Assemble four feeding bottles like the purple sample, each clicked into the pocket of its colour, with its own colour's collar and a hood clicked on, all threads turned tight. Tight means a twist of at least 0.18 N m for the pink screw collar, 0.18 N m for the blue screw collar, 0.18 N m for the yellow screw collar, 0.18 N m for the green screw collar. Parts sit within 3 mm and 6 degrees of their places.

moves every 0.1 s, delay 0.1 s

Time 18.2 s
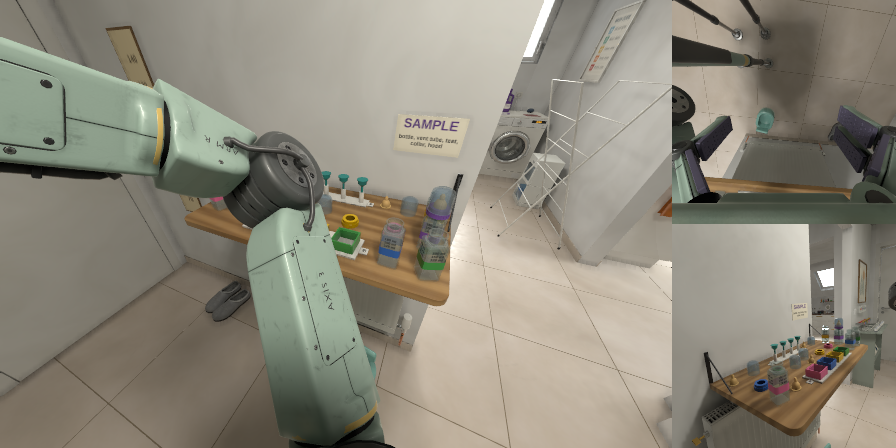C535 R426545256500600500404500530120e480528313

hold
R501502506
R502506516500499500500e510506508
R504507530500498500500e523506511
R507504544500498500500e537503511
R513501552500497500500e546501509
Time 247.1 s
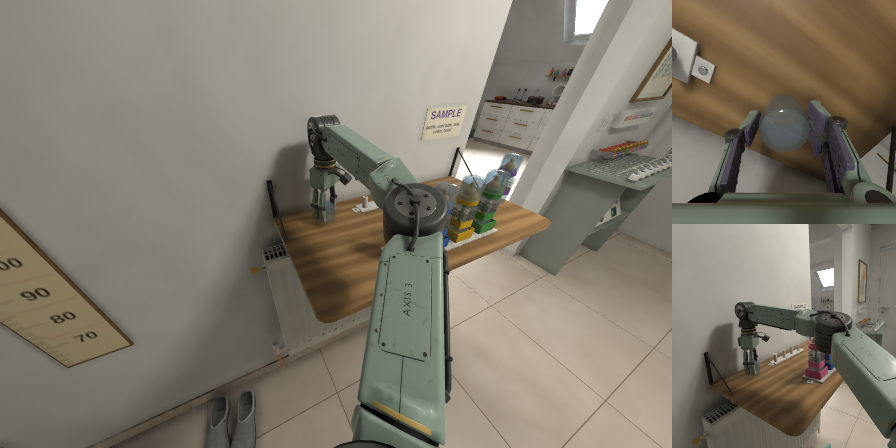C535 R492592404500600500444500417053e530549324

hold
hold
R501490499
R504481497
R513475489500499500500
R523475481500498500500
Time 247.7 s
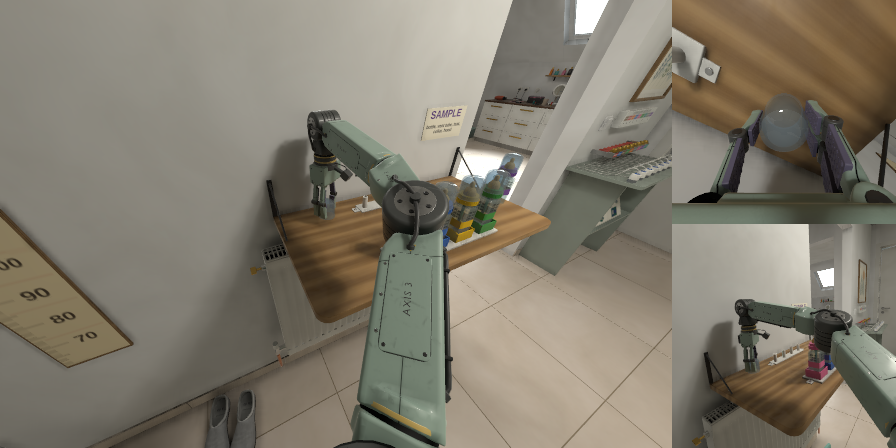C535 R493587403500600500444500417052e532546322

R530470474500497500500e533486479
R534467470500497500500
R537465468500498500500
R536465468499498500500
R537465468499497500500
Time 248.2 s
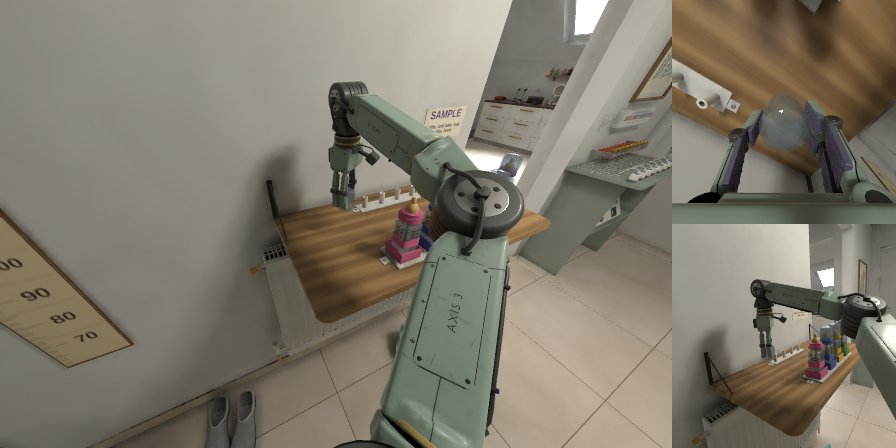C535 R511570388500600501448501415052e549537308

R537466468499497500500
R536465468499497500500
R535464469500497500500
R533468471502497501500
R533475472504498502500
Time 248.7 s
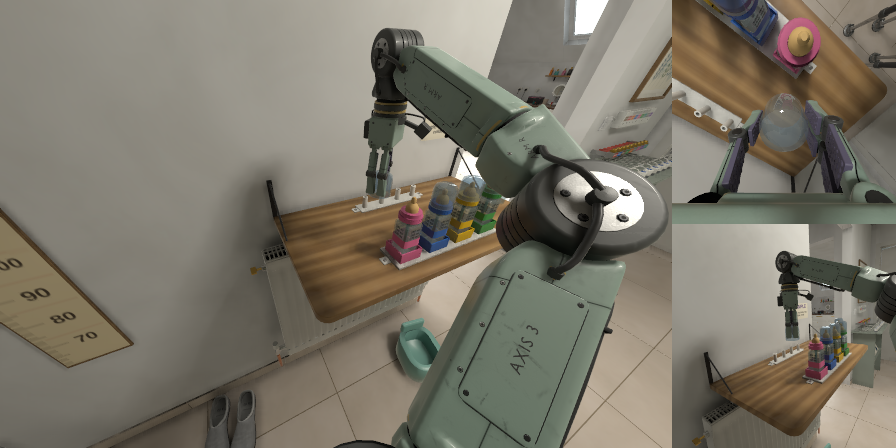C535 R530551370500600502452502412052e560529291

R531487474503498502500
R525499479499498500500
R516512487496499499500e511508493
R507521495495500498500
R502523499496500498500
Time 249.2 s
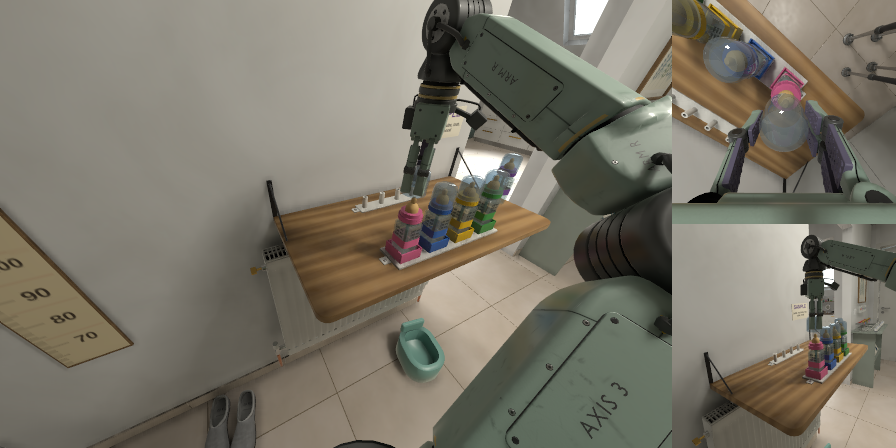C535 R543549359499600503455502411052e569530282

R500520500
R500511500
R500503500
hold
hold
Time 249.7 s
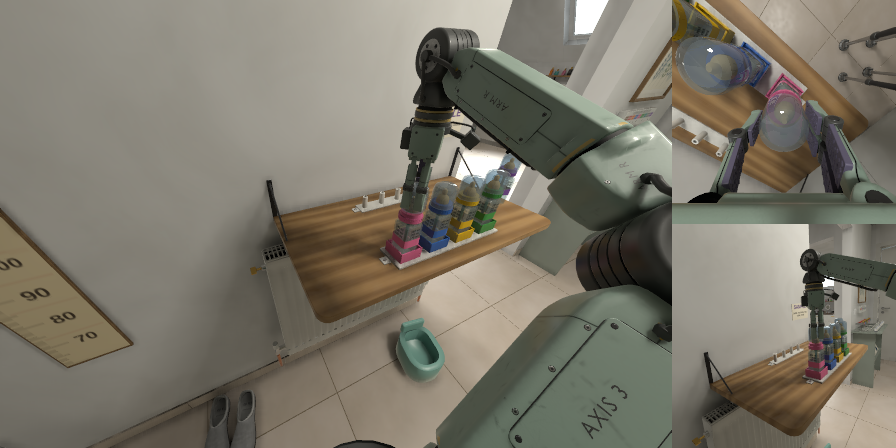C535 R543556359500600500455500411053e570532282

R500501500
R500502500
R500504500
R500504500
R500504500
R500504500
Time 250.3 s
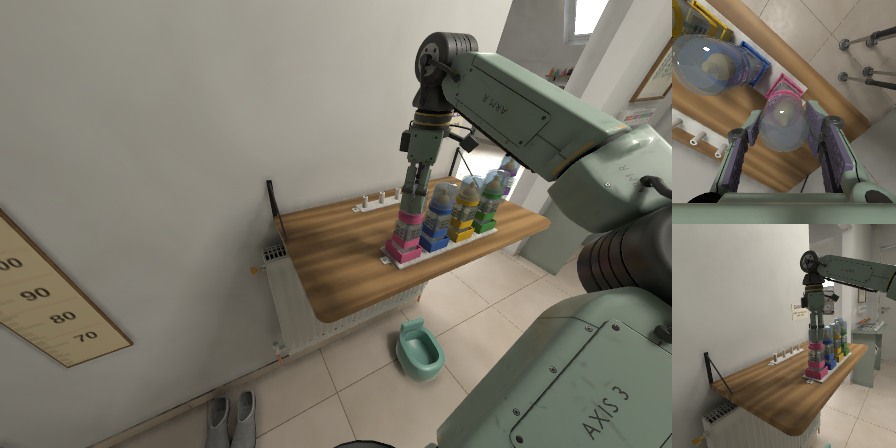C535 R543557359500600500455500411053e571533281

hold
hold
hold
R500502500500500501490
R500505500
R500506500500500500500
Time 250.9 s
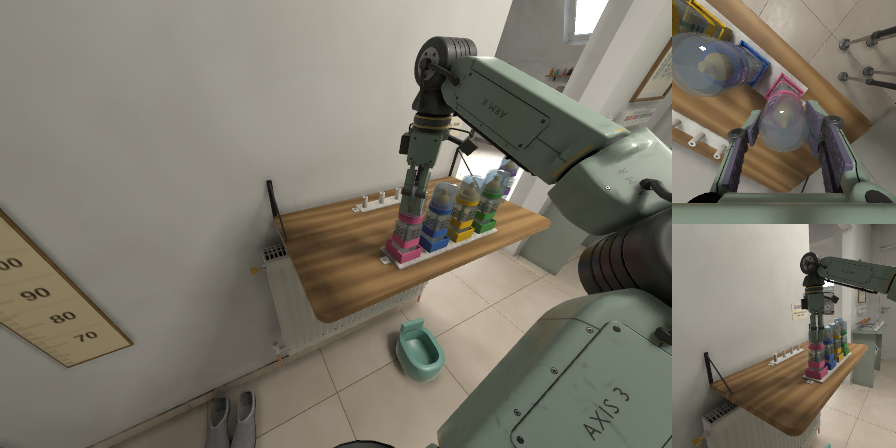C535 R543559359499600500455500411053e572534281

R500506501
R500507501
R500510502
R501512502
R501514502
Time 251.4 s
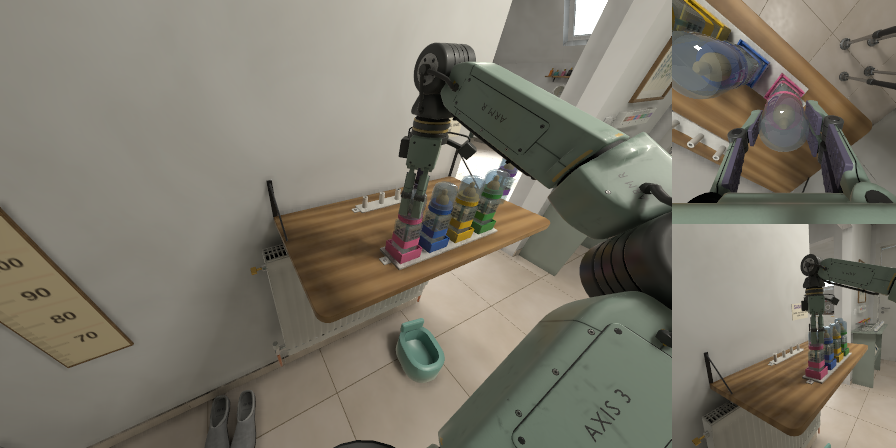C535 R543560360500600500455500411053e572534282

hold
R501514503
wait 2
R501511502
R500509501
R500506501
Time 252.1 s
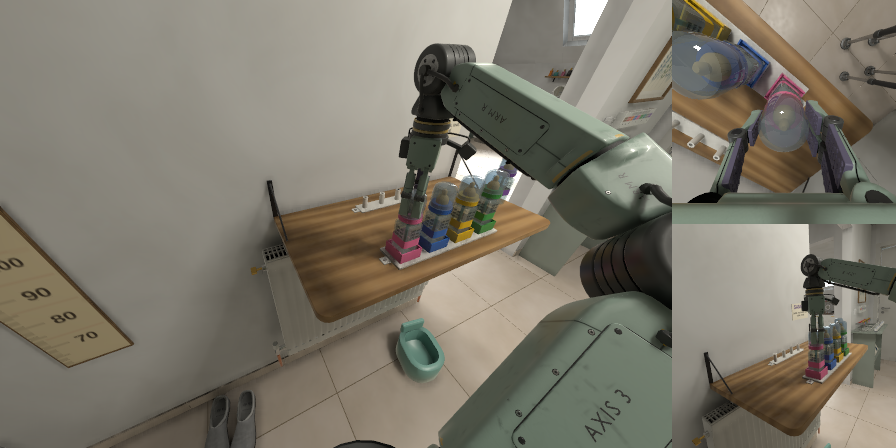C535 R543560360500600501455501411053e572534281

R500504501499500500519
hold
R500503500
hold
hold
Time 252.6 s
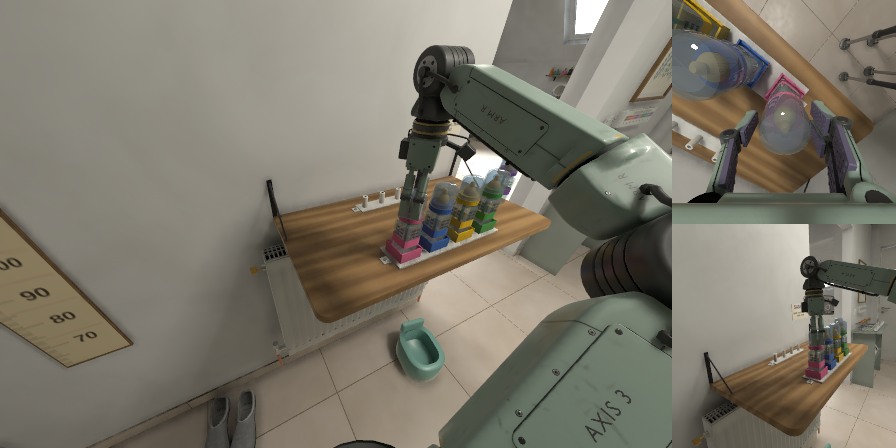C535 R543561359500600500455500411072e572534281

hold
R500499501
R500489500
R500479500
R498471499501499501500
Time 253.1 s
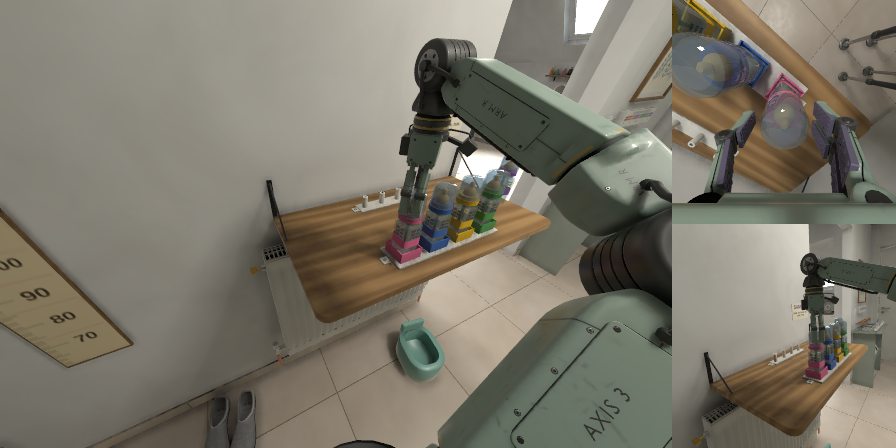C535 R543556359500600500455500411072e570532282

R496468496502498501500
R491475489503497501500
R484486481503496501500e504497488
R476495471501495500500
R470500461498493500500
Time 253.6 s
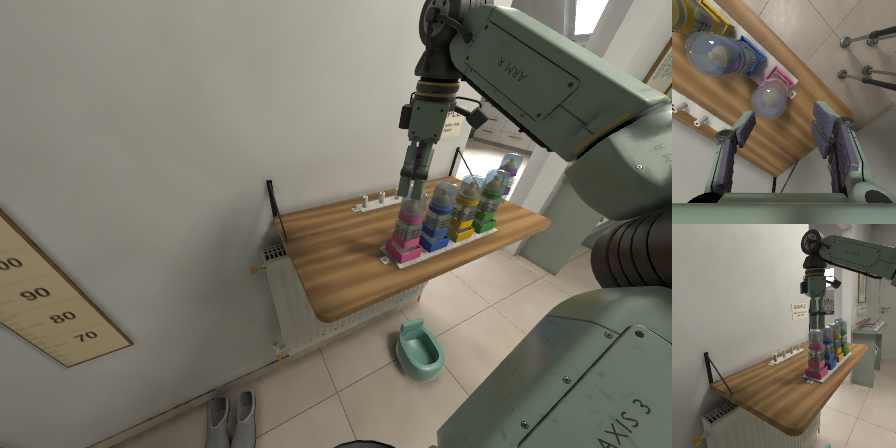C535 R536545351498600504461503408072e569528277

R466503455497492499500
R466504454497493499500
R468503457497493499500e504498487
R474502465498494500500e503500492
R482505476499496501500e503501494
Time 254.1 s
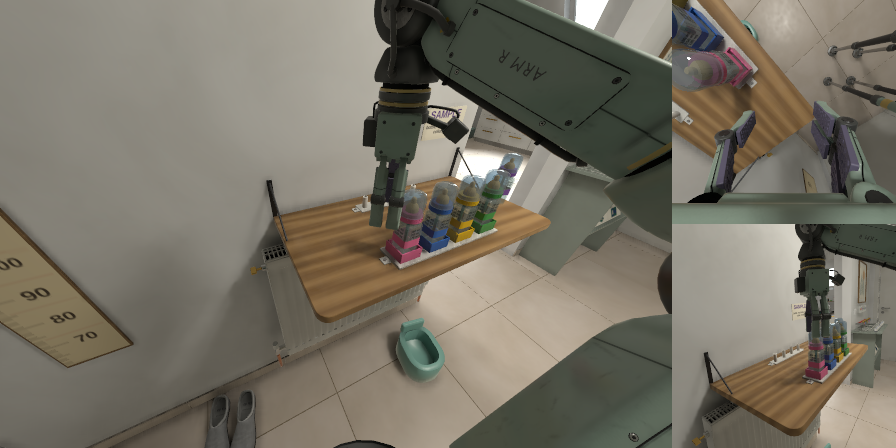C535 R518546328500600501474501404072e572526268

R490507485499498501500e503502496
R495506493
hold
hold
hold
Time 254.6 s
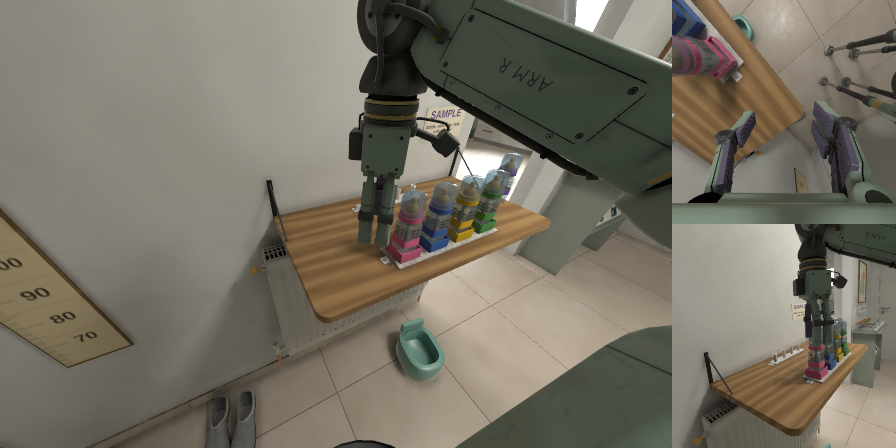C535 R515548324500600500475500403072e573527266

hold
hold
hold
hold
hold
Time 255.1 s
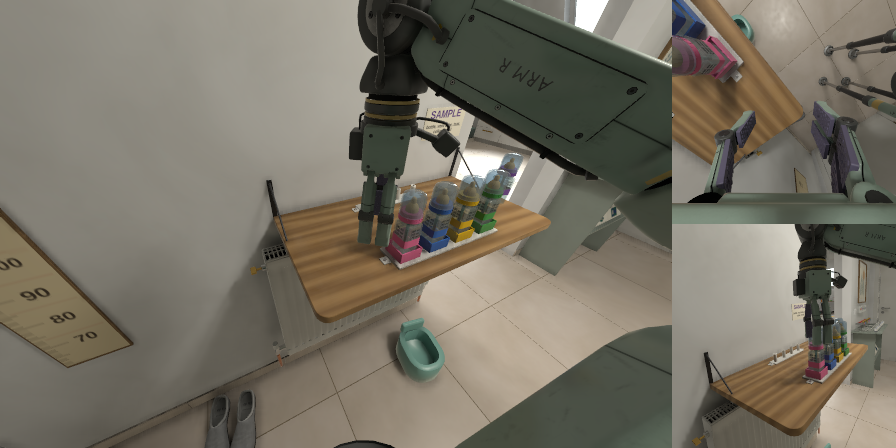C535 R515548324500600500475500403072e573527266

hold
hold
hold
hold
hold
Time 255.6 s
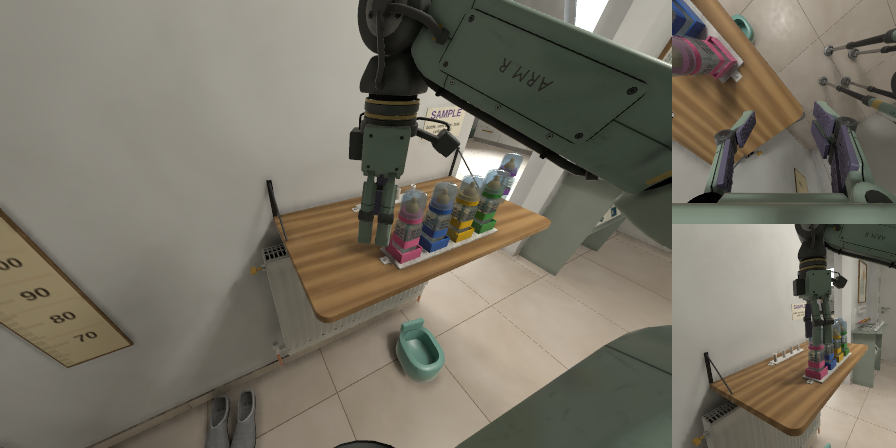C535 R515548324500600500475500403072e573527266

done
